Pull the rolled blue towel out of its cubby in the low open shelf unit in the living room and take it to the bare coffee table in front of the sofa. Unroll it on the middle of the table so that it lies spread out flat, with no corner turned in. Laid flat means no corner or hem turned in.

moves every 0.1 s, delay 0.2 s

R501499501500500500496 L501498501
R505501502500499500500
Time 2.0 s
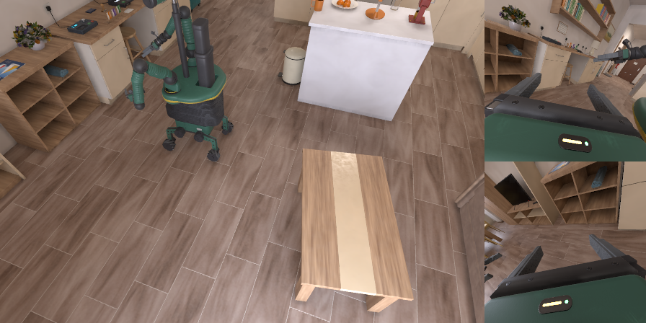C550 R286826824418550471480523595110e390736817 L284840727459507591590488542110e332760674

R510504504501496501490
R517509508503492501500
R525515512504489501488
R532519514505487501500
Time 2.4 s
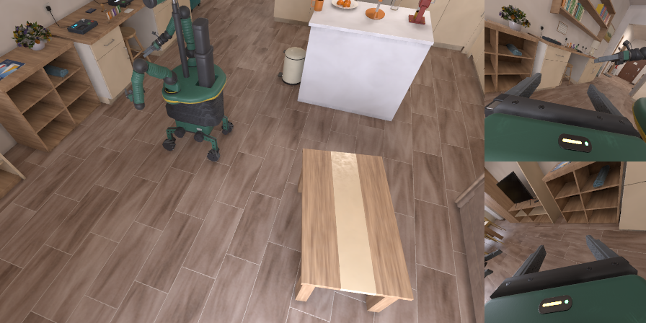C550 R289828825419550468476522595096e389736818 L284840727459507591590488542110e332760674

R536521515506485501488
R538521515506484501500
R538522516505484501489 L501499500
R537522516505485501500
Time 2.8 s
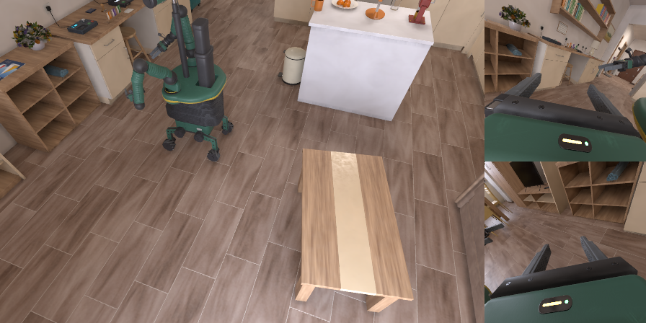C550 R303836831426551457457513589072e383737824 L284840727459507591590488542110e332760674

R537522516506485501490
R537522515506484501500
R535521515506485501495
R528517513505488500500
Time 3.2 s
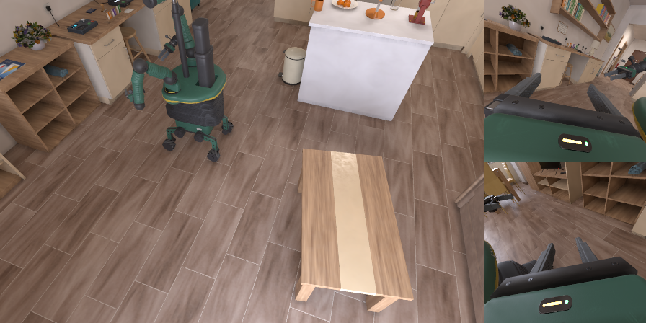C550 R319846838436554446438505579051e374741835 L284841727459507591590488542110e332761673

R520512509503491500500
R512506505502495500500
R505502502
hold
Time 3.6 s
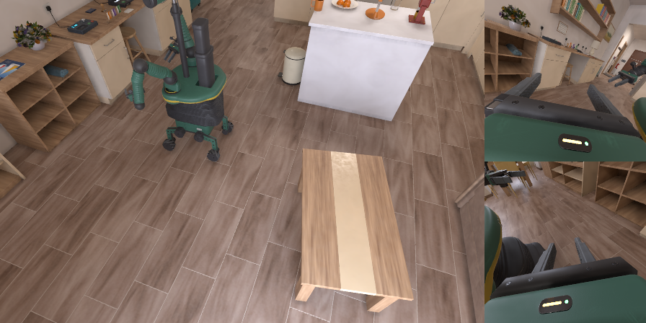C550 R329853843444557439427500568045e369746845 L284840727459507591590488542110e332761673

hold
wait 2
R501498500
R501497500
hold
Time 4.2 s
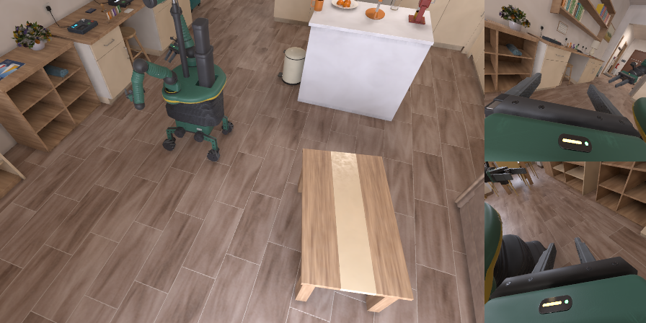C550 R330853843445557440426500568045e369746845 L284840727459507591590488542110e332761673

hold
hold
L499499500
L494500501500498500500
L485502502500496500500e491503503
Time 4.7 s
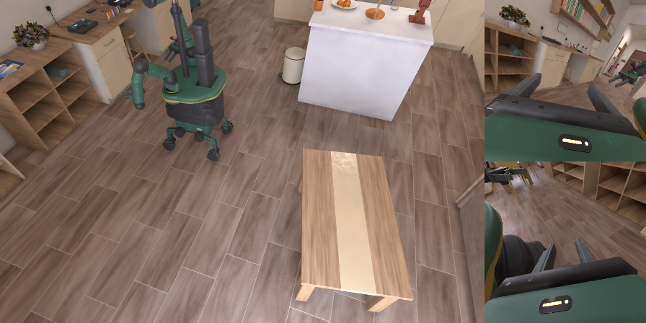C550 R330853843445557440426500568045e369746845 L284840727459507591590488542110e332761673

L475505503500493499500e483505507
L465509504500490498500e478507509
L458513504500487498500e474509512
L453518505499485497500e470511517
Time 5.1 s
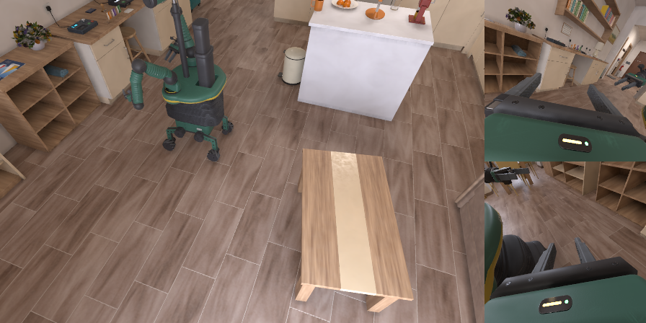C550 R330853843445557440426500568045e369746845 L278842728454507588587487547110e328762675

L450523505498484496500e467511522
L450529505496483495500e466512527
L453534504494481494500e467513532
L457536503493481494500e468513536
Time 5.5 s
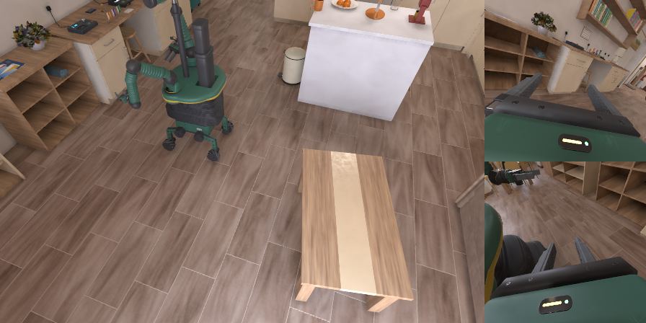C550 R330853843445557440426500568045e369746845 L257850730438510578576484563110e316767682

L463537501491482494500e471513540
L469537500490483494500e475513542
L475534499490484495500e480512542
L481529499490485496500e484511541
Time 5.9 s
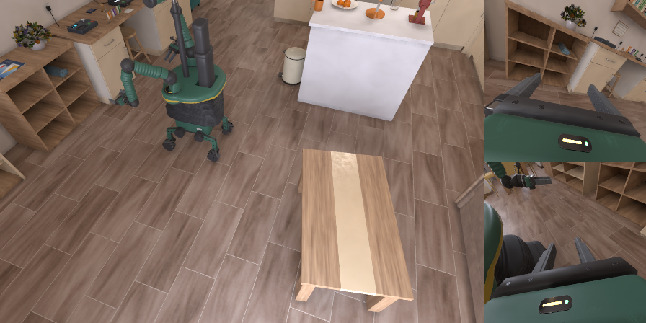C550 R330853843445557440426500568045e369746845 L238866732422522558556485581110e302773696

L487524498491487497500e488510537
L492519497492489497500e492508531
R501499500 L495513497494492498500e495506525
L497507498496495499500e497504517
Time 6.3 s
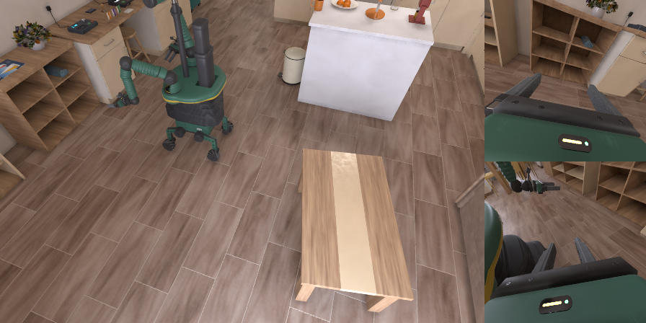C550 R330853843445557440426500568045e369746845 L229879732414534537538494592110e294778713

L499503499
L500500500499499500500
hold
hold
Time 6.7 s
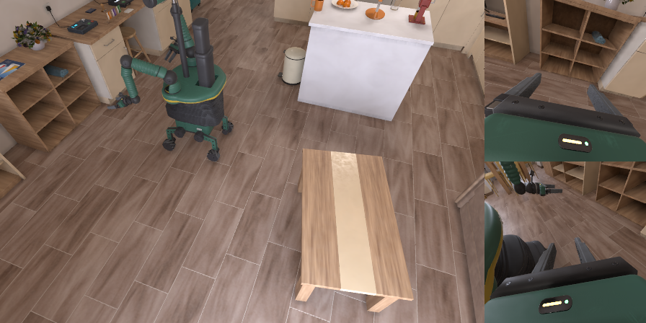C550 R330853843445557440426500568045e369746845 L228883731412537529531499595110e293780720

hold
hold
L501498499
L501497499
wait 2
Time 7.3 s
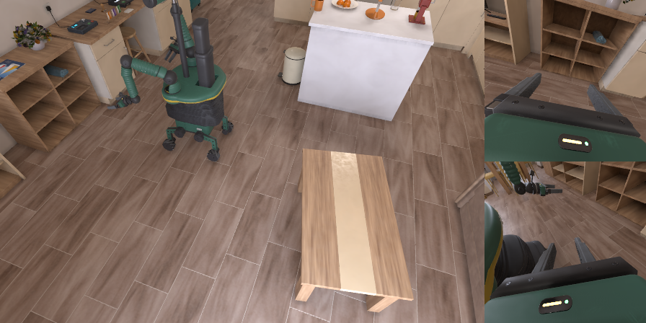C550 R330853843445557440426500568045e369746845 L228883731412537528530500595110e293780720

hold
B501499500
B505497500
B511495499
L500499501 B518492499
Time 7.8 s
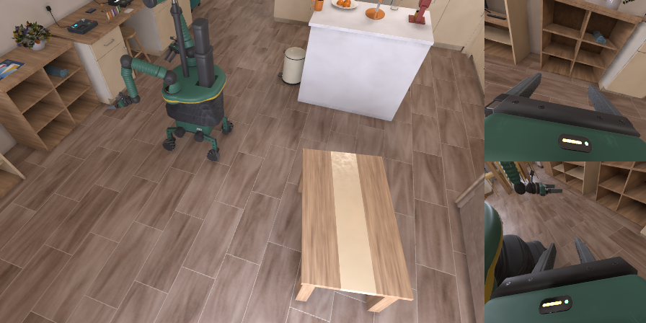C550 R330853843445557440426500568045e369746845 L227883731411537528530500595110e293780720

B524488499
B530485498
B535483498
B540480498
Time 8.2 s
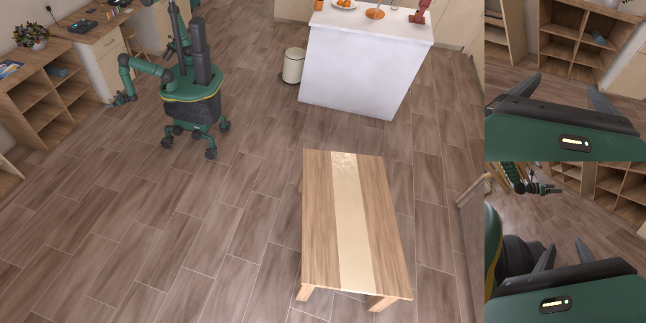C550 R323853850444558440427500568045e363746851 L220883738412537528530500595110e287780726

B545478498
B549476497
B553474497
B556473497
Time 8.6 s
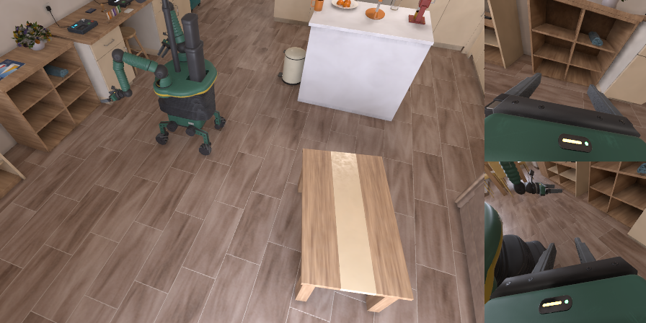C550 R308853865444557440427500568045e349746865 L205883754412537529531500595110e272780740

B559472496
B560470496
B562469497
B563469497
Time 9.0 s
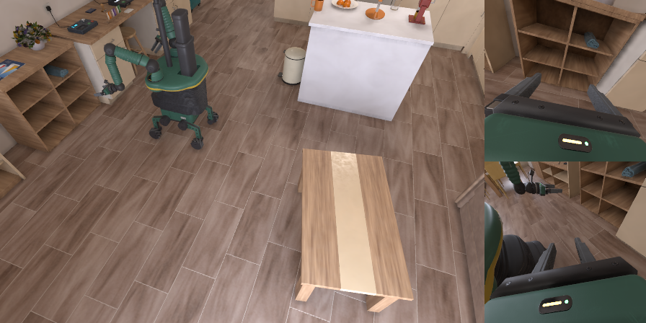C550 R289853886443557441428500569045e330746884 L184883776412537530532500595110e252780761

B563470496
B562470496
B560470497
B559471497
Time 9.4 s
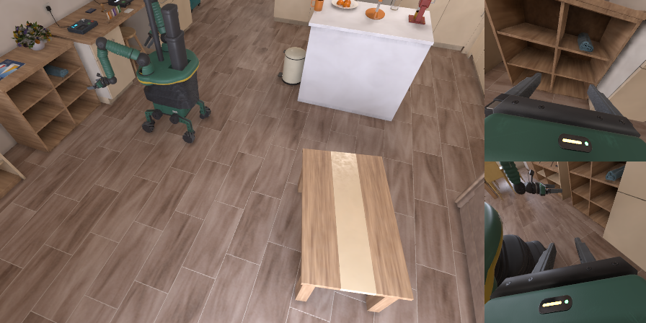C550 R267853909443557441429500570045e309746907 L161883800413537531533500594110e229780784

B557472497
B554474497
B550475497
B546477497
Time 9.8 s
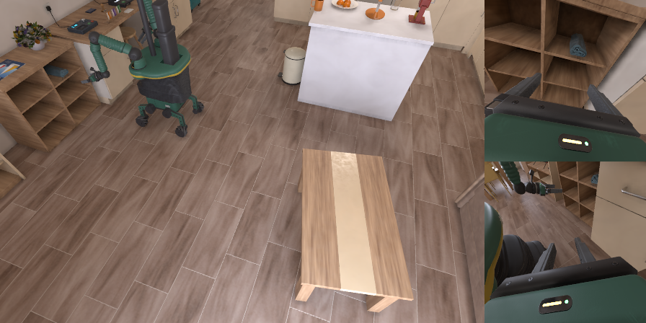C550 R247853930442557442429500571045e289746928 L140883823413537532534500594110e208780806

B541480498
B536483498
B531485498
B526487498
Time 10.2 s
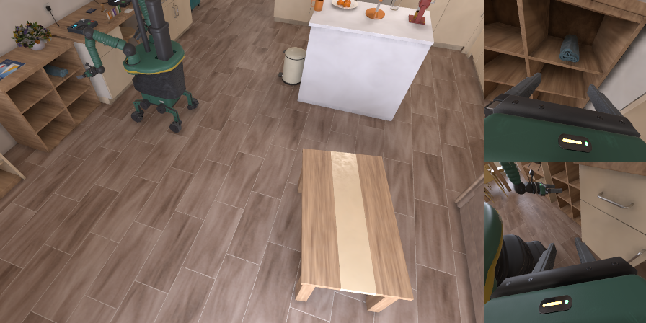C550 R233853947442557442430500571045e273746945 L125883840413537532535500594110e191780824

B520490499
B514493500
B507497500
hold
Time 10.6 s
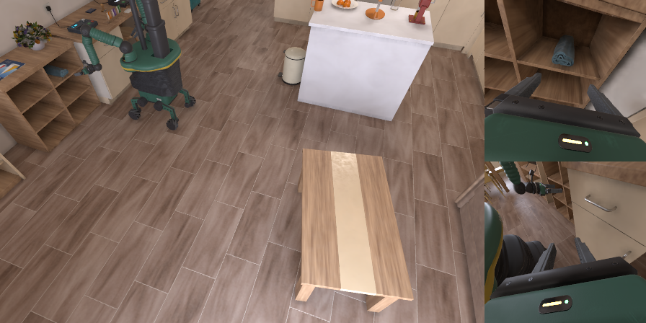C550 R225853956442557442430500571045e265746955 L116883850413537533535500594110e182780834

hold
hold
hold
hold
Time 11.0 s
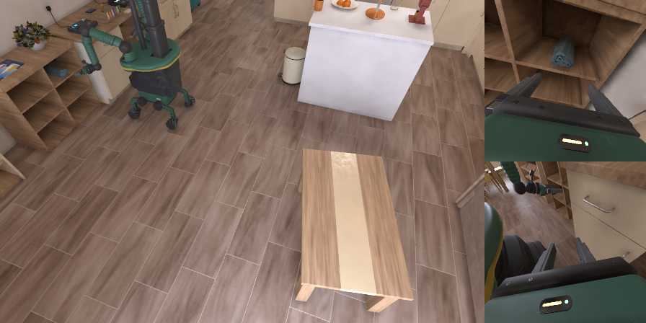C550 R224853956441557443430500571045e263746956 L116883850413537533535500594110e180780836

hold
L495500501
L487501503
L478503506
L470505508
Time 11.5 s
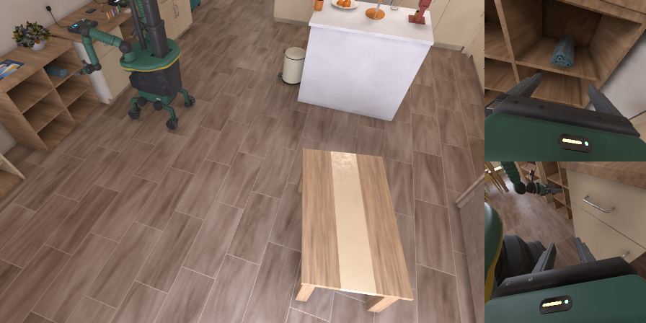C550 R224853956441557443430500571045e263746956 L115883851413537533535500594110e180780836

L465507509500499500500
L463507509
L463507509
L463506510
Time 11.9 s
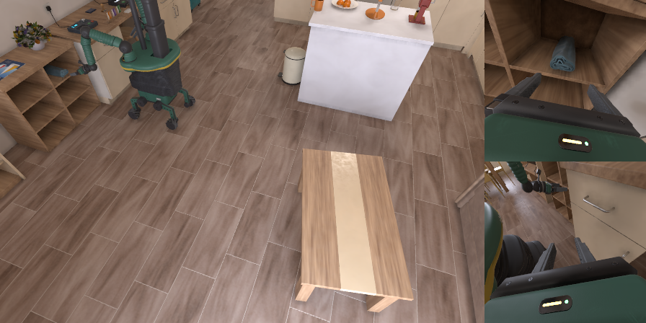C550 R224853956441557443430500571045e263746956 L102886854413537533535500594110e178784837

L464506510
L467506508500499500500
L475504505
L484502504
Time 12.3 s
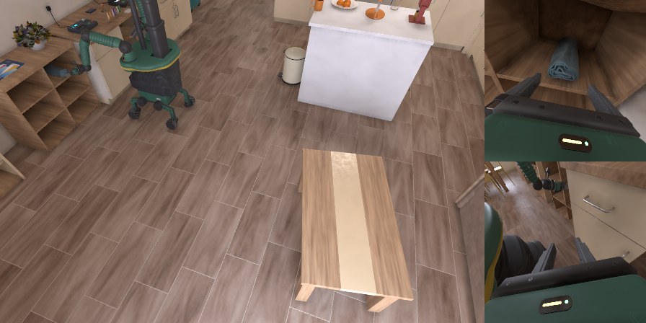C550 R224853956441557443430500572045e263746956 L086890858413537532535500594110e176792839

L493500502
hold
hold
L496498501
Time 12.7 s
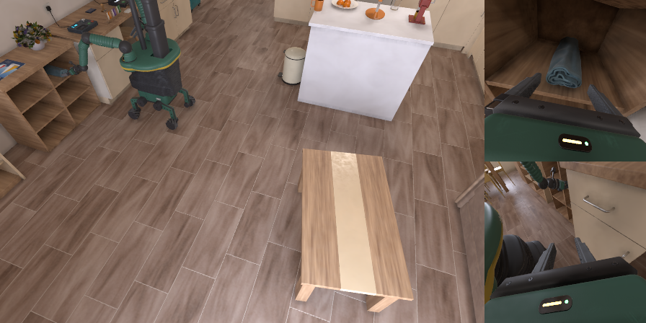C550 R224853956441557443430500571045e263746956 L078892860413537532534500594110e175797839

L491499503
L484501506
L478502508
L474502509
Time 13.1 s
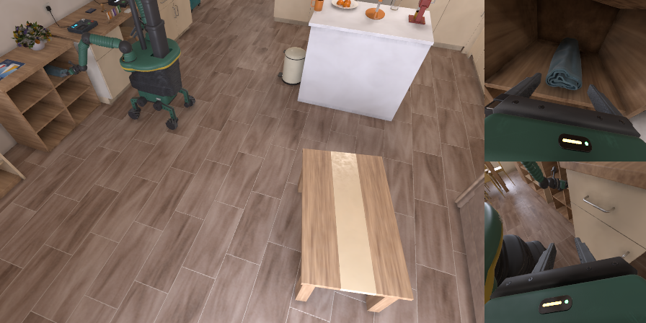C550 R224853956441557443430500571045e263746956 L076891861413537532534500594110e174798839

L473503509
L473503509
L473502509
L473502510
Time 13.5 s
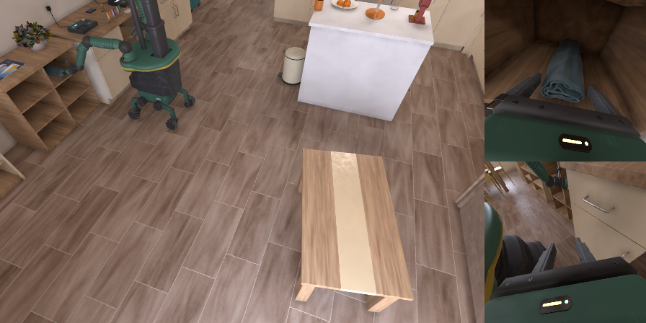C550 R224853956441557443430500571045e263746956 L065893865413537532534500594110e173807840

L476502509
L482501507
L488499504500499500500
L495499501
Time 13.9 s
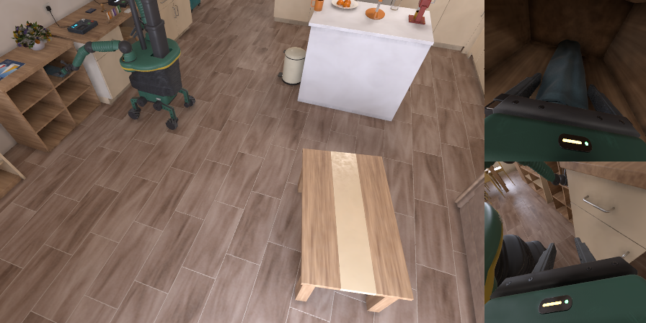C550 R224853956441557443430500572045e263746956 L053895869413537532534500594110e173820840

hold
hold
L501498500500500500490
L501498500500500500490
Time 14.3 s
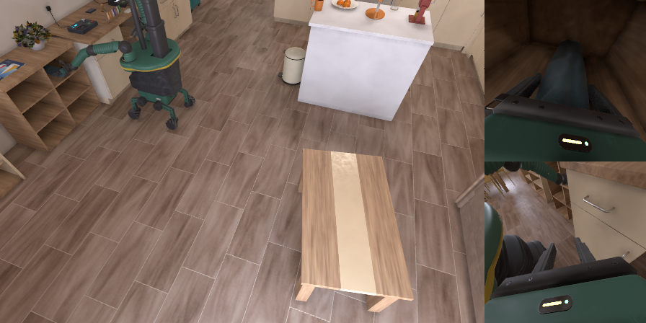C550 R224853956441557443430500571045e263746956 L050896870413538531533500594110e174826841

L500497500500500500490
L501497499500500500490
L501498499500500500490
L501498500500500500490
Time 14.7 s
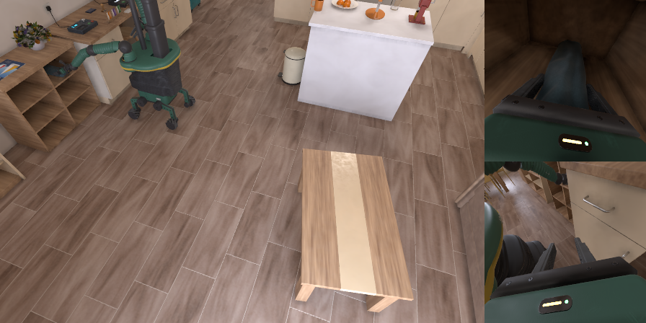C550 R224853956442557443430500571045e263746956 L050895870413538531533500594096e174826841

L501499500500500500490
L501498500500500500490
L501499500500500500490
L501499500500500500490
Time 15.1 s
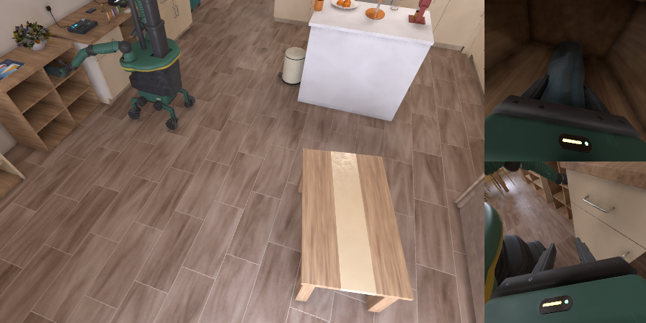C550 R224853956441557443430500571045e263746956 L050895870413538531533500594077e174826841

L501499499500500500490
L501498499500500500490
L501498500500500500490
L501498500500500500490
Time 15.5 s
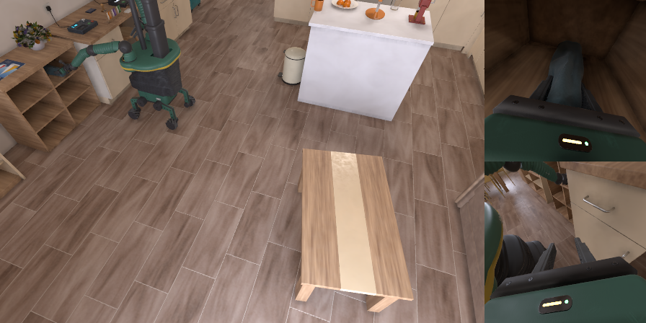C550 R224853956441557443430500571045e263746956 L050896870413538531533500594057e174826841

L501498500500500500490
L501499499500500500490
L501499500500500500490
L501499500500500500490
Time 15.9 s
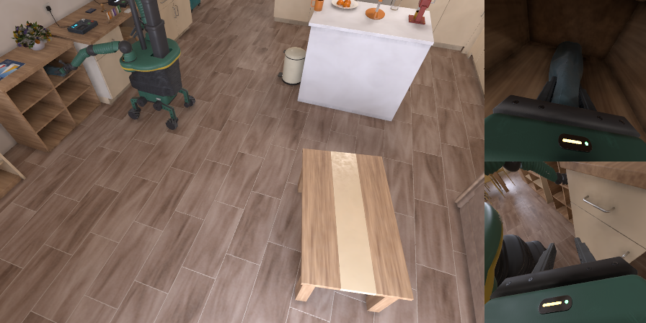C550 R224853956441557443430500571045e263746956 L050895870413538531533500594041e174826841

L501498500500500500490
L501499499500500500490
L501499500500500500490
L501499500500500500490
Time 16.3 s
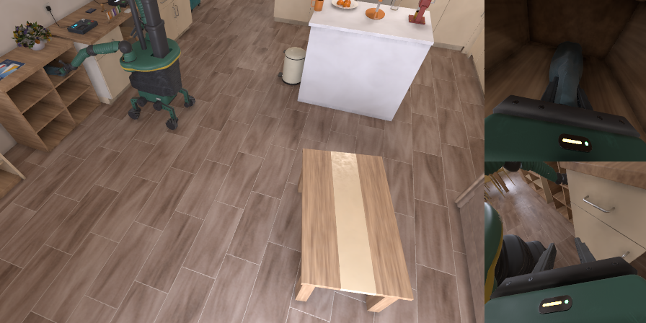C550 R224853956441557443430500571045e263746956 L050895870413538531533500594033e174826841

L501499500500500500490
L501499500500500500490
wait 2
L505497499
L510494497500501501500
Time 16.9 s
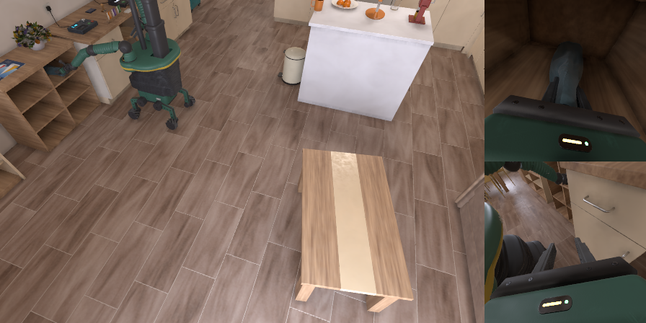C550 R224853956441557443430500571045e263746956 L050895870413538531533500594030e174826841

L517491495
L522488492
L528487490
L532488489
